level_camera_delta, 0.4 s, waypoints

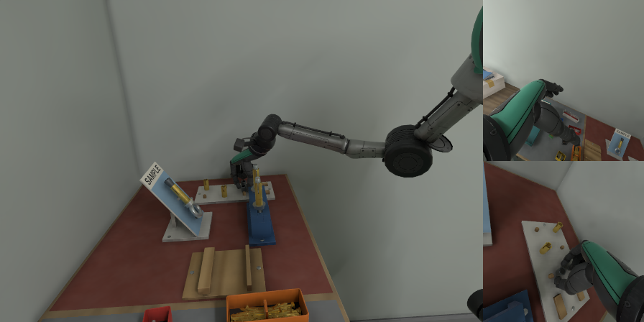R -21 372 833, 0 100 0, -70 -1 71, 15, tips 15 25 125, 15 68 125, 6 44 74, -10 40 66, -22 39 60. L 128 -171 146, -53 60 60, 78 8 62, 96, tips 15 12 123, 21 -106 124, 4 -106 125, -13 -107 122, -28 -104 102. Base. Camera 398, -2 33 94, 100 7 0

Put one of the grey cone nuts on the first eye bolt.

R500500500500500500490t500508500i500494500m500500500r500500500l501501500 L500500500 B500500500
